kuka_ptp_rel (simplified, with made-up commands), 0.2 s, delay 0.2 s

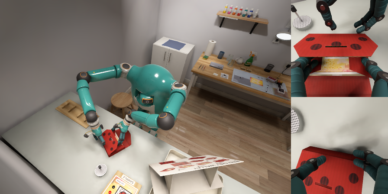R joints 107 55 -94 93 -81 59 -16, 544 -111 49, 8 19 -98, -28 -94 -21, 60, tips 0 -39 138, 12 37 138, -12 39 139. L joints 115 35 -107 121 -146 62 15, 466 -49 45, 58 -30 -75, -49 -87 -3, 104, tips 0 61 146, 12 -60 147, -12 -59 146. Torso joints 433. Base. Camera 857 366 981, -66 -32 -68, -50 86 7

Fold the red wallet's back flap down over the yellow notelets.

R: PTP_REL {A1 0.40, A2 -2.33, A3 -0.63, A4 -2.21, A5 0.44, A6 2.42, A7 0.27}
R: GRIP(58.9)
R: SET_middle({middle_x 0.0, middle_y -1.5, middle_z 0.0})
L: GRIP(102.9)
L: SET_thumb({thumb_x 0.0, thumb_y -1.9, thumb_z 0.2})
